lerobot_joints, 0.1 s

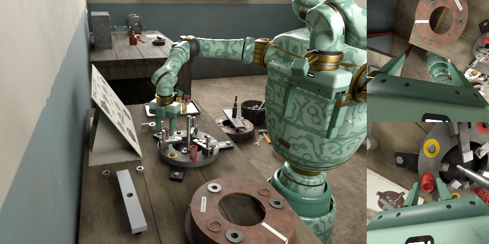R joints 104 44 -104 94 -117 92 -17, 542 -242 77, 0 0 -100, -64 77 0, 42. L joints 138 58 -98 115 163 -129 105, 416 267 322, 0 0 -100, 0 -100 0, 110. Torso joints 248. Base. Camera 907 631 582, -41 -80 -44, -90 45 2
{"right_j1.pos": 104.1, "right_j2.pos": 44.0, "right_j3.pos": -104.2, "right_j4.pos": 94.1, "right_j5.pos": -116.6, "right_j6.pos": 92.0, "right_j7.pos": -17.4, "right_grip.pos": 39, "left_j1.pos": 138.0, "left_j2.pos": 58.1, "left_j3.pos": -97.8, "left_j4.pos": 114.8, "left_j5.pos": 163.5, "left_j6.pos": -128.8, "left_j7.pos": 104.8, "left_grip.pos": 100, "t1.pos": 247.9, "forward.pos": 0.0, "left.pos": 0.0, "turn_left.pos": 0.0}

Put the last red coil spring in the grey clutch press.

{"right_j1.pos": 107.8, "right_j2.pos": 45.5, "right_j3.pos": -104.0, "right_j4.pos": 96.1, "right_j5.pos": -115.9, "right_j6.pos": 95.5, "right_j7.pos": -18.3, "right_grip.pos": 39, "left_j1.pos": 138.0, "left_j2.pos": 58.1, "left_j3.pos": -97.8, "left_j4.pos": 114.9, "left_j5.pos": 163.5, "left_j6.pos": -128.8, "left_j7.pos": 104.9, "left_grip.pos": 100, "t1.pos": 248.0, "forward.pos": 0.0, "left.pos": 0.0, "turn_left.pos": 0.0}
